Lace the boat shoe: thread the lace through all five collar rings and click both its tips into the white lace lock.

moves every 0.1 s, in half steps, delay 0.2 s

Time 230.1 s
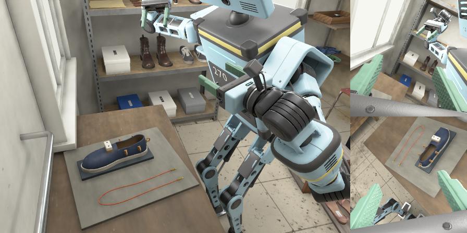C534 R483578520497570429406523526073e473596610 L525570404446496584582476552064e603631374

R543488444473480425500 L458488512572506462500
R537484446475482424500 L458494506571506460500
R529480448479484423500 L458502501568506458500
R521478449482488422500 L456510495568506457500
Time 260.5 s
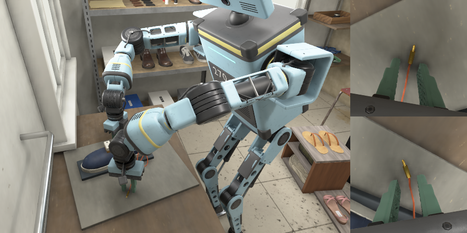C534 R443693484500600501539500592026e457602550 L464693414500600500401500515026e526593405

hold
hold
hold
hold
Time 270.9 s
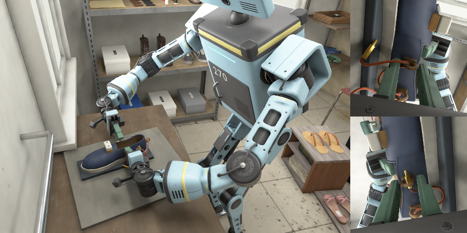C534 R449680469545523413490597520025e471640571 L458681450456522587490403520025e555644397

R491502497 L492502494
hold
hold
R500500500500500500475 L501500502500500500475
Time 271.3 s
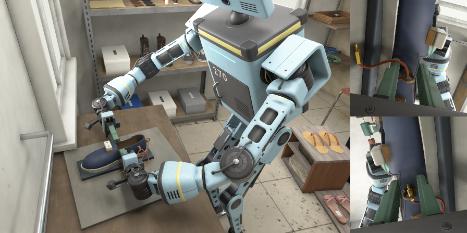C534 R445681468545523413490597520025e471640566 L455681448456522587490403520025e551643400

hold
L500500500
hold
hold
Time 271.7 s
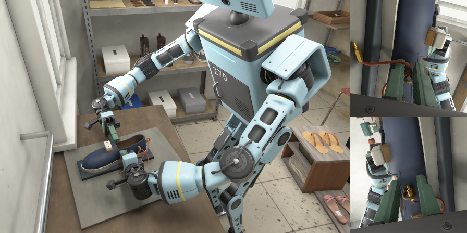C534 R445681468545523413490597520025e471640566 L455681448456522587490403520006e551643400

hold
hold
hold
hold
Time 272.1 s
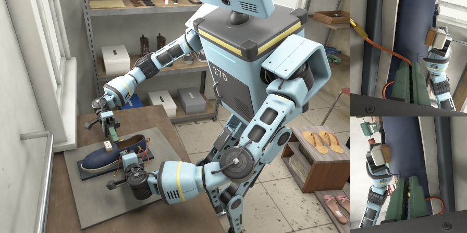C534 R445681468545523413490597520005e471640566 L454681448456522587490403520001e551643400

hold
hold
hold
hold
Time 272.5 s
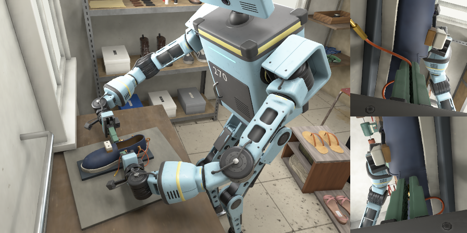C534 R445681468545523413490597520005e471640566 L454681448456522587490403520001e551643400

hold
hold
R490500495 L503496491
R480500492 L506490479499498498500
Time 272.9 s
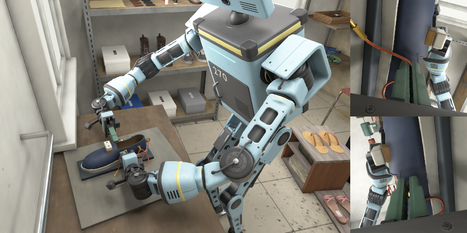C534 R445681468545523413490597520005e471640566 L454681448456522587490403520001e551643400

R471500501503502501500 L505484471494494494500
R465502514504504501500 L503482465487490485500
R466504518517510501500 L499482465475482470500
R472506516532518500500 L492486465467476456500
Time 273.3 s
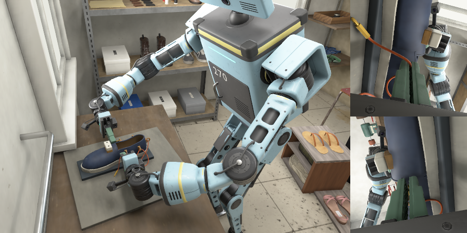C534 R441681467544523413490597521005e470639563 L455679444454525585487403521001e553642396

R474508517547526501500 L492486463463472451500
R475512519555532501500 L494490462462468449500
R477512518559532501500e466414524 L498492461462466449500
R478514518559532501500 L499494460460468450500
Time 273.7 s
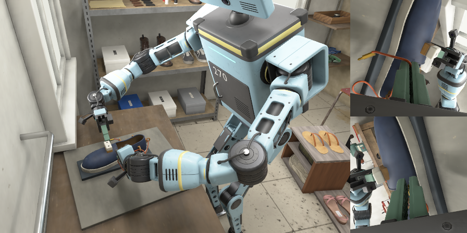C534 R435682471533543416494590543005e466633569 L454676436452555568457418536001e552624385

R477514520559534500500 L501496458460468450500e438390535
R477516525561536499500 L503498457460466450500
R477516525561534501500 L505498456460466450500
R478518524561534501500 L508498460463468451500
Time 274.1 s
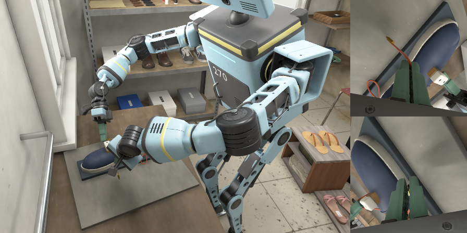C534 R430685475514576436509563577005e459614570 L454673427465586537423451540001e541598387

R479524526559534500500 L507498470469474458500
R482526523555532501500 L506500481475480468500
R490526516543526503500 L506512500485488482500
R499524509530518501500 L506520513
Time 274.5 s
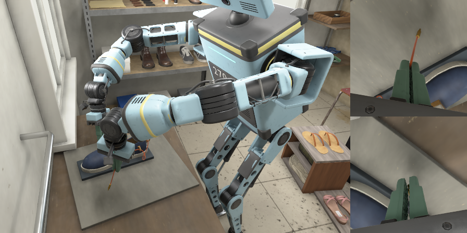C534 R425689480503596474531524592005e457601555 L455672418492599507404490527001e529589401

R504522505519510500500 L509522527
R504520501511506501500 L508518537500500500500
R504512499 L510520543
L509522541
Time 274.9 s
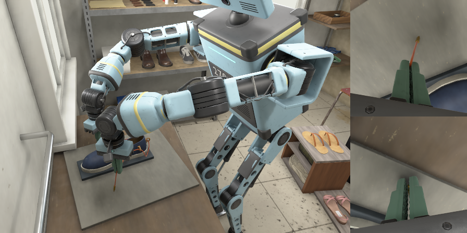C534 R424694483500600498544502590005e458602542 L456675420500600500403500522001e525590406

L508526537
L509530533
L508534529
L506532523
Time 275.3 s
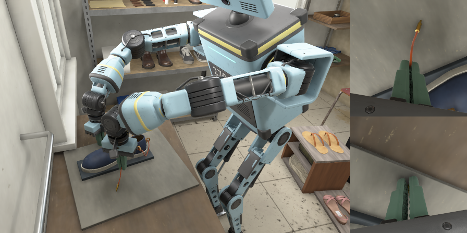C534 R424695483499600500545501589005e459603541 L458680429500600500403500522001e524592409

L504528518
L502524512
L502514506
R500500500502500499510 L501502502500500500513
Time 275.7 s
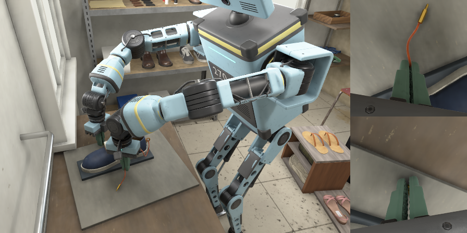C534 R424695483499600500545501589005e459603541 L459687434500600500403500522001e522595412

hold
L500500500
hold
R500500500500500500511 L499500498500500500511
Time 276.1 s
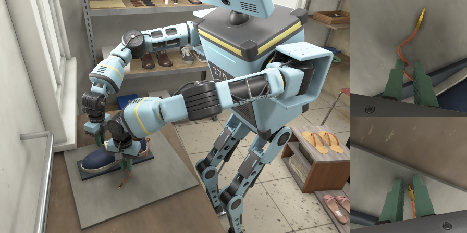C534 R424695483500600500545500589015e459603540 L459689435500600500403500522014e522596412

R500494500 L499500490
R502488499 L495502478
R511488494 L492506465
R522494491 L489508455
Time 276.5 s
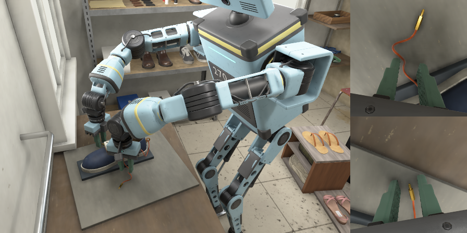C534 R424695483500600500545500589026e459603540 L459689434500600500403500522025e522597412

R522496491 L488512451
R516498492 L488512451
R509500495 L491510459
L492508471
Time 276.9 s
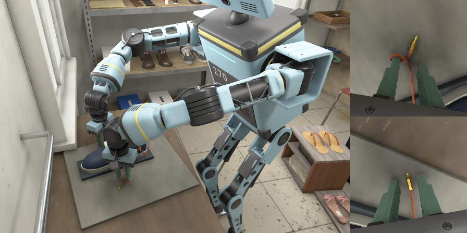C534 R428693481500600500545500589026e459600541 L457690425500600500403500522025e523600410

L495504485
hold
L500500500
hold
